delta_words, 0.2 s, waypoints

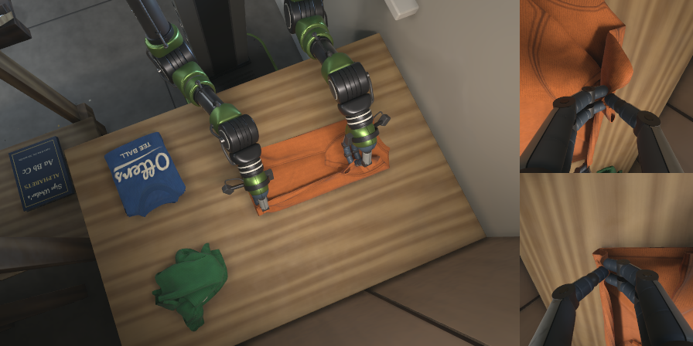R 2 922 102, 13 93 -35, -34 37 86, 0, tips 0 -5 145, 12 5 146, -12 4 146. L 260 882 211, 14 93 -35, 44 -37 -82, 0, tips 0 6 146, 12 -6 147, -12 -7 147. Base. Camera 973, 0 98 19, 100 0 0

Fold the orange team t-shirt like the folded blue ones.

R left 6 down 8 away 13 tipnear 5 tipright 2 open 1t500524486i500482491m500482490 L left 12 down 22 away 30 tipnear 1 open 1t500475485i500520490m500520490 B500500500
